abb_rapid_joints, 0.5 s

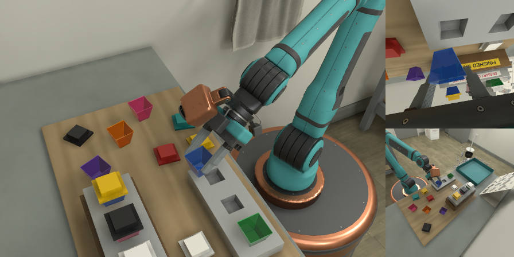R joints -22 -27 130 -18 27 22, 526 154 106, 76 16 -63, -20 98 0, 51. Camera 772 639 755, -30 -63 -71, -91 42 1
MoveAbsJ [-21.9,-26.7,130.3,-17.7,26.6,22.4], vmax, fine, tool0;
g_MoveTo 51.3;

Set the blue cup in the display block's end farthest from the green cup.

MoveAbsJ [-32.3,-27.7,132.1,-43.2,36.1,57.8], vmax, fine, tool0;
g_MoveTo 49.1;
